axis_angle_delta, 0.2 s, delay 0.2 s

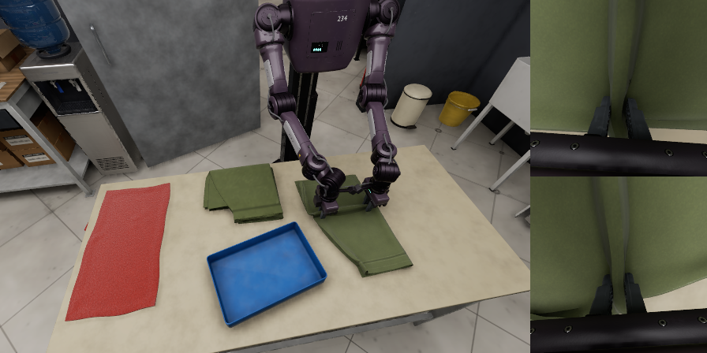R 601 -97 17, 1 0 -100, 100 1 1, 14. L 599 94 17, 1 0 -100, -100 -1 -1, 20. Base. Camera 1075 -408 867, -63 11 -77, 17 98 0

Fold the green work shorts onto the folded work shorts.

right position: -0.2 0.0 -0.3; rotation: -0.06 1.00 0.00 0.3; gripper: 1.3
left position: -0.1 0.1 -0.3; rotation: -0.28 0.96 0.06 0.3; gripper: 1.2
base: 0.0 0.0 0.0
